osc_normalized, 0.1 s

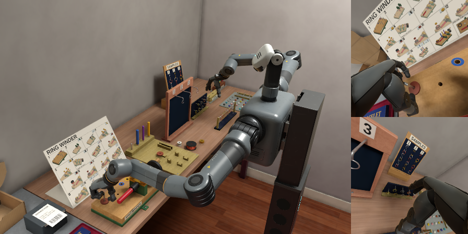R 501 -500 216, 1 1 -100, 86 -50 1, 96, tips 17 -11 122, 29 104 124, 6 105 125, -13 40 67. L 557 488 62, -5 -1 -100, -99 -16 5, 27, tips 17 -16 108, 27 -76 109, 6 -44 74, -13 -40 66. Base. Camera -242 1338 1069, 42 -78 -47, -87 -50 4

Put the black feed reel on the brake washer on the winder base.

[0.000, 0.000, 0.000, 0.000, 0.000, 0.000, -0.99, 0.000, 0.000, 0.000, 0.000, 0.000, 0.000, 0.000, 0.000, 0.000, 0.000, 0.000, 0.000, 0.000, 0.000, 0.020, 0.000, 0.000, 0.000, 0.44, 0.000, 0.000, 0.000, 0.000, 0.000, 0.000, 0.000, 0.000, 0.000, 0.000, 0.000, 0.000, 0.000, 0.000, 0.000]
